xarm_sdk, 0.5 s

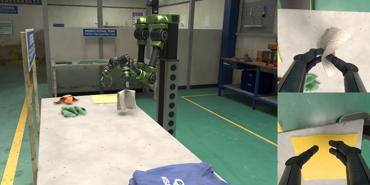R 471 -120 902, 0 0 -100, -100 8 0, 26, tips 0 -22 145, 12 21 146, -12 21 146. L 456 485 980, 0 -6 -100, 5 100 -6, 4, tips 0 13 144, 12 -8 147, -12 -8 145. Base. Camera 1016 2356 1441, -32 -92 -23, -94 33 1
right.set_servo_cartesian([470.5, -120.4, 902.2, -179.8, 0.0, -94.3])
right.set_gripper_position(176)
right.move_thumb(0.0, -22.1, 145.4)
right.move_index(11.5, 21.1, 146.4)
right.move_middle(-11.5, 21.0, 146.5)
left.set_servo_cartesian([456.5, 484.6, 979.8, -176.5, 0.4, 177.3])
left.set_gripper_position(26)
left.move_thumb(0.0, 13.0, 144.2)
left.move_index(11.5, -8.2, 146.6)
left.move_middle(-11.5, -8.0, 145.3)
base.move(0.0, 0.0, 0.0)

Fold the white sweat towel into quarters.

right.set_servo_cartesian([470.6, -120.4, 902.2, -179.8, 0.0, -94.3])
right.move_thumb(0.0, -21.9, 145.3)
right.move_index(11.5, 21.0, 146.3)
right.move_middle(-11.5, 20.8, 146.5)
left.set_servo_cartesian([447.5, 564.3, 979.4, -182.1, -0.1, 177.3])
left.set_gripper_position(0)
left.move_thumb(0.0, -10.9, 130.9)
left.move_index(11.5, 12.7, 136.0)
left.move_middle(-11.5, 8.9, 137.2)
base.move(-0.1, 0.0, 0.0)
